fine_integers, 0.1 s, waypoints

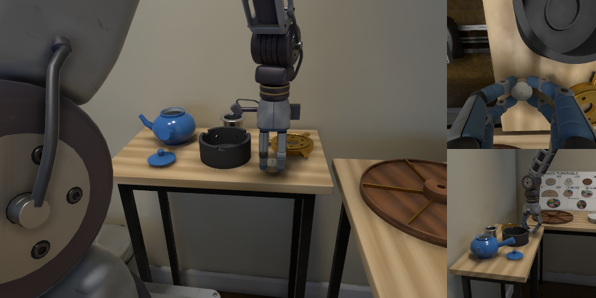R 781 -181 25, 0 0 -100, 100 0 0, 14, tips 19 -14 146, 18 16 146, -18 17 146, -18 -16 145. Camera 179 -181 357, 88 16 -45, 16 -99 -5
78068,-18065,2471,-22268,-22161,-46,1424,1927,-1412,14570,1842,1611,14561,-1842,1650,14568,-1842,-1553,14538

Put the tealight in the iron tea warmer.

78892,-16919,6983,-22156,-22266,-36,63,1849,-627,14266,1842,308,14058,-1842,316,14059,-1842,-424,14110
